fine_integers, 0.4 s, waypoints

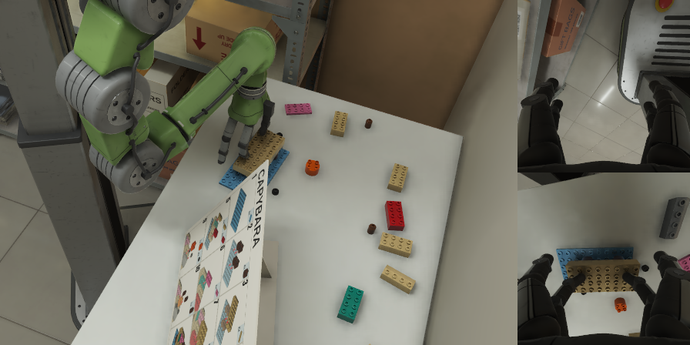R 267 -61 866, 0 1 -100, 62 78 1, 126, tips 18 -80 144, 18 80 144, -18 38 147, -18 -38 147. L -25 261 485, -7 13 -99, 0 -99 -13, 126, tips 18 74 147, 18 -74 147, -18 -74 147, -18 74 147. Base. Camera 85 -873 1815, 16 59 -79, 98 -18 6
26667,-6138,86625,-10342,-29604,-181,12610,1842,-7995,14356,1842,7958,14355,-1842,3762,14715,-1842,-3771,14693,-2550,26111,48508,-30130,2,1136,12610,1842,7401,14657,1842,-7407,14654,-1842,-7407,14654,-1842,7408,14653,0,0,0

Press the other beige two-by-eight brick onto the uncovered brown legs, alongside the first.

26294,-6352,84813,-10396,-29443,-125,12610,1842,-8016,14313,1842,7939,14358,-1842,2346,14448,-1842,-2955,14579,-2542,26112,48481,-30129,2,1144,12610,1842,7402,14656,1842,-7409,14652,-1842,-7409,14652,-1842,7410,14652,16,15,2
